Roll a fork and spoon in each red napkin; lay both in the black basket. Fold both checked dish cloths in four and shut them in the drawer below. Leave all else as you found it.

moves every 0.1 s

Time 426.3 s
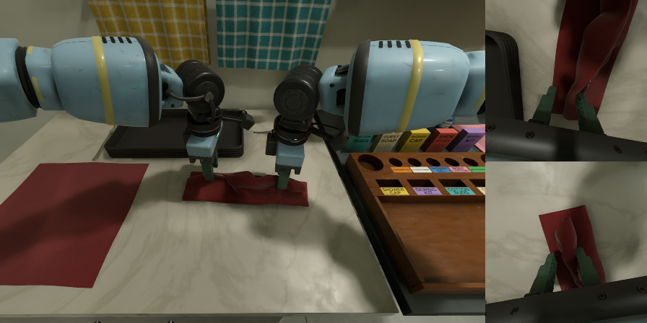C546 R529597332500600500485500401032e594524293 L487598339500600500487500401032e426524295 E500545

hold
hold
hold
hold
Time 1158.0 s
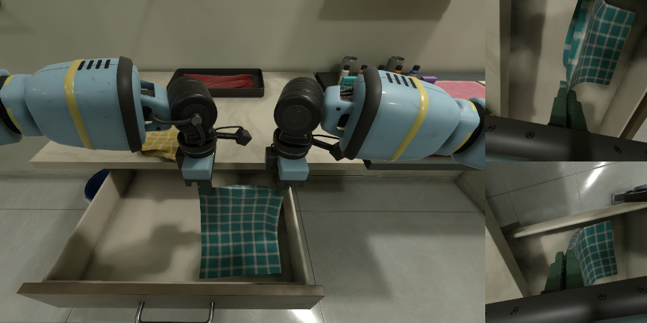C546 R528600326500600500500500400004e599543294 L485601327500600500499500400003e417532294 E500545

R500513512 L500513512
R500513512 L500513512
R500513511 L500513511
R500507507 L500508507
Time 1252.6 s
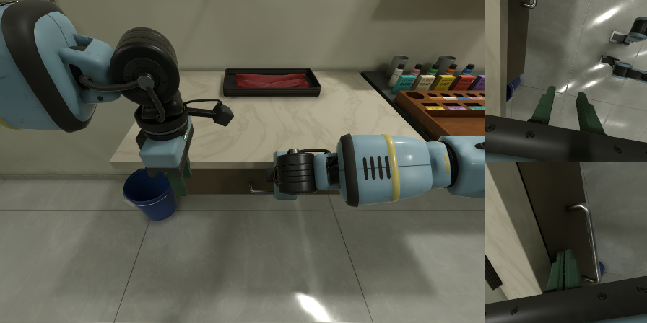C546 R530616351500577564500564423001e600548294 L478581316500600500500500400034e406522287 E500545

R500493490 L500500500500500500516
R500492487499500500500
R500491486498500500516 L500500500500500500509
R501487484496500500500
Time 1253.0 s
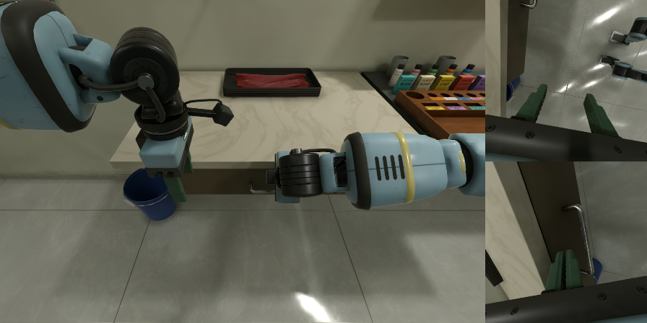C546 R530612345500578563500563422010e602546293 L478581316500600500500500400059e406522287 E500545

R502483482493500500530 L500500500500500500509
R502480481491500500500 L500500500
R502480481491500500519e505483497 L500500500500500500508
R502480481492500500500e504483497
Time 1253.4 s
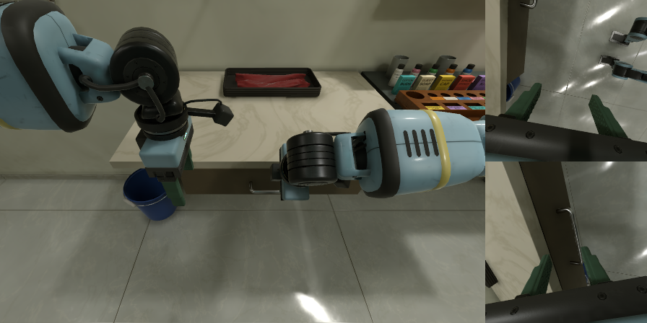C546 R531603337500585553500553415050e605540291 L478581316500600500500500400076e406522287 E500545

R503481481491500499518e506484496 L500500500500500500509
R503482482491500500500
R504482483491500500516 L500500500500500500508
R504484483490500500500
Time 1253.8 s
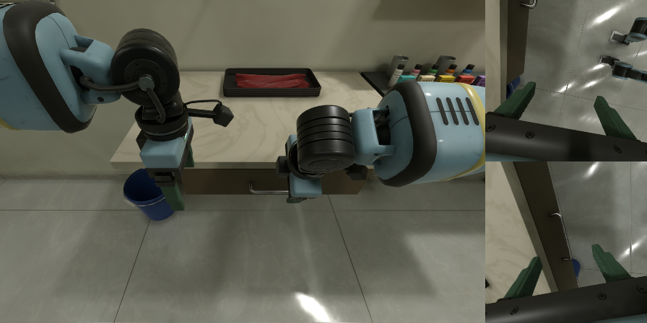C546 R533595329500591541500541409080e607534290 L478582316500600500500500400093e406523287 E500545

R504482484490500500516 L500500500500500500509
R504483484491500500500
R505482484491500500516 L500500500500500500508
R504482484491500500500
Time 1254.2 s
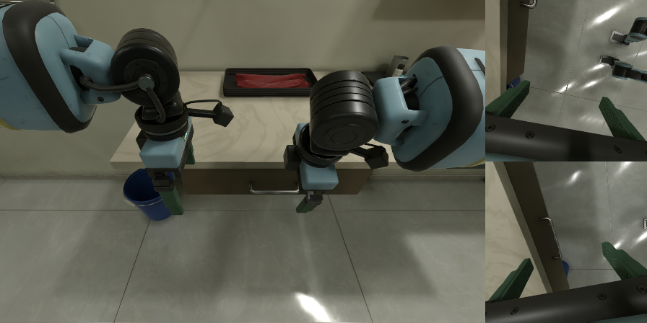C546 R535587322500596528500528404110e610530288 L478582316500600500500500400110e406523287 E500545

R504484485491500500500
R503490490494500499500
R501497497
hold
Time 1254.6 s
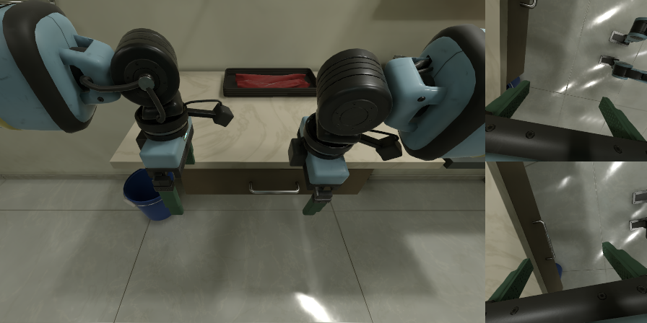C546 R536584319500598521500521402110e610528287 L478582316500600500500500400110e406523287 E500545

hold
hold
hold
hold
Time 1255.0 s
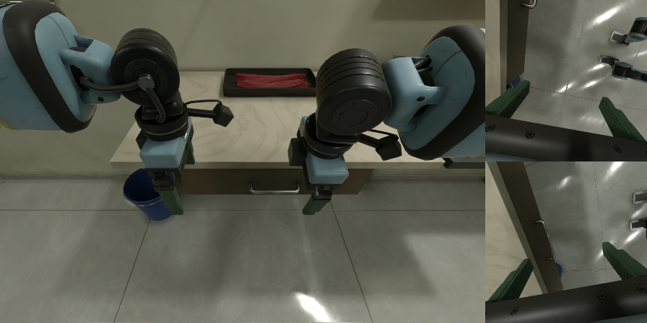C546 R536584319500598521500521402110e610528287 L478582316500600500500500400110e406523287 E500545

hold
hold
hold
hold
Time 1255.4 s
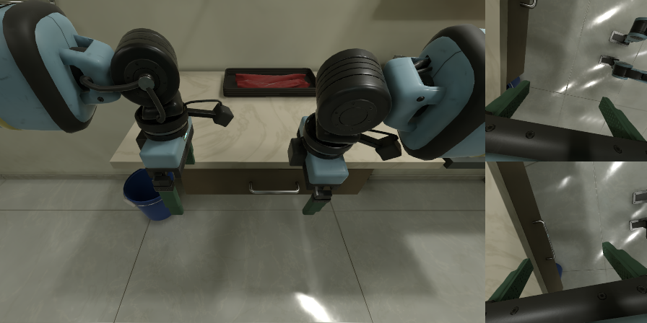C546 R536584319500598521500521402110e610528287 L478582316500600500500500400110e406523287 E500545

done
